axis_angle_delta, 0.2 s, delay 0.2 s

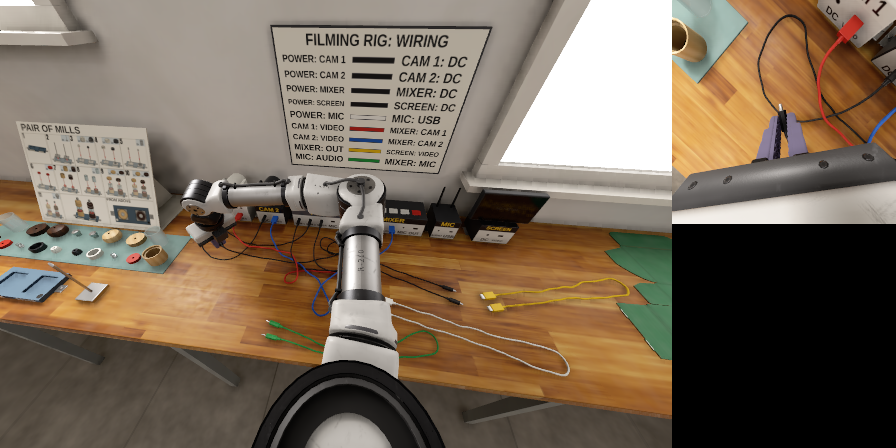R 660 421 938, 20 27 -94, 83 -55 2, 11. Base. Camera 251 10 1460, 71 8 -70, 12 -99 0

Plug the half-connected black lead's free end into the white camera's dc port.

position: 4.4 3.6 0.3; rotation: 0.02 0.00 -1.00 24.3; gripper: 0.0
base: 0.0 0.0 0.0
